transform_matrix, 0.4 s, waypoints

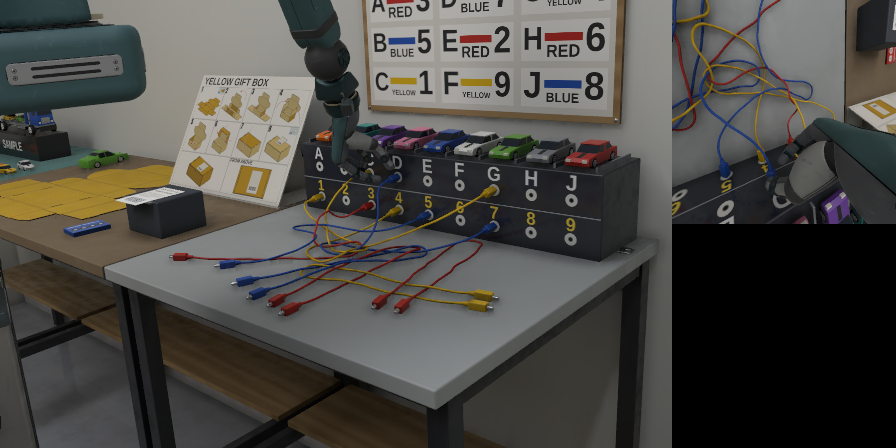R 617 253 113, 74 -23 -63, -39 62 -68, 12, tips 16 28 124, 15 67 126, 6 44 67. Base. Camera -28 -909 407, 41 87 -28, 89 -44 -7
matrix: -0.554 -0.387 0.737 0.617 -0.747 0.622 -0.234 0.253 -0.368 -0.680 -0.634 0.113; gripper: 0.012; thumb: 0.016 0.028 0.124; index: 0.015 0.067 0.126; middle: 0.006 0.044 0.067
base: 0.000 0.000 0.000

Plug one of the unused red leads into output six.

matrix: -0.788 -0.134 0.601 0.567 -0.428 0.821 -0.378 0.210 -0.443 -0.555 -0.704 0.115; thumb: 0.015 0.028 0.124; index: 0.015 0.065 0.126; middle: 0.006 0.044 0.072
